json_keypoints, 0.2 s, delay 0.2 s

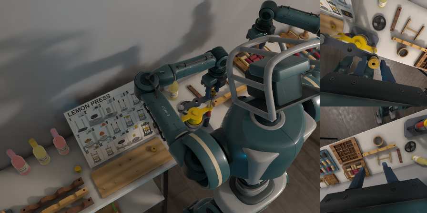R 400 -361 331, 0 0 -100, 9 100 0, 50. L 340 -79 281, 0 0 -100, 9 -100 0, 38. Base. Camera -243 536 1321, 50 -30 -81, -53 -85 -1
{"right": {"points": [400.6, -360.6, 451.3, 397.4, -395.7, 331.4, 403.4, -326.1, 331.2]}, "left": {"points": [339.8, -79.2, 400.9, 342.7, -108.2, 280.9, 337.3, -50.0, 280.9]}, "base": [0.0, 0.0, 0.000]}

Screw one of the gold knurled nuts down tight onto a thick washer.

{"right": {"points": [400.6, -360.7, 451.5, 397.4, -395.8, 331.6, 403.4, -326.2, 331.5]}, "left": {"points": [339.2, -79.9, 401.1, 364.8, -94.4, 281.2, 314.1, -65.3, 281.1]}, "base": [-0.1, 0.1, 0.000]}
